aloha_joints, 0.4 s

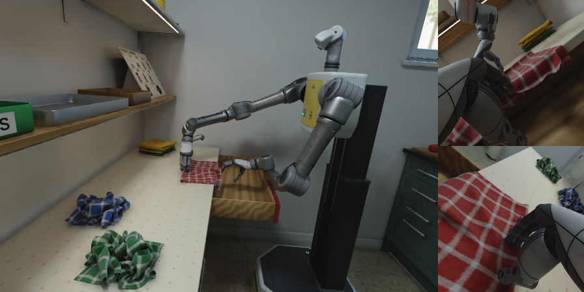R joints 60 26 -61 51 104 -61 -73, 720 -107 818, 1 3 -100, -3 100 3, 42, tips 14 21 134, 25 79 135, 6 79 135, -11 80 132. L joints 22 8 -83 84 -50 -71 96, 476 -130 787, 53 -11 -84, -82 16 -54, 77, tips 11 -5 134, 25 -98 136, 6 -97 136, -12 -98 132. Torso joints 801. Base. Camera 518 1193 1313, 2 -96 -26, -100 -4 7
[0.381, 0.140, -1.457, 1.474, -0.881, -1.241, 1.671, 0.74, 0.011, -0.005, 0.134, 0.025, -0.098, 0.136, 0.006, -0.097, 0.136, -0.012, -0.098, 0.132, 1.045, 0.462, -1.057, 0.888, 1.821, -1.066, -1.278, 0.40, 0.014, 0.021, 0.134, 0.025, 0.079, 0.135, 0.006, 0.079, 0.135, -0.011, 0.080, 0.132, 0.801, 0.000, 0.000, 0.000]

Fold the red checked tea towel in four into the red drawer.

[0.409, 0.161, -1.469, 1.434, -0.999, -1.213, 1.763, 0.87, 0.010, 0.002, 0.134, 0.025, -0.105, 0.136, 0.006, -0.105, 0.136, -0.012, -0.104, 0.132, 1.043, 0.458, -1.053, 0.879, 1.825, -1.069, -1.288, 0.40, 0.014, 0.021, 0.135, 0.025, 0.079, 0.135, 0.006, 0.079, 0.135, -0.011, 0.080, 0.132, 0.800, 0.000, 0.000, 0.000]
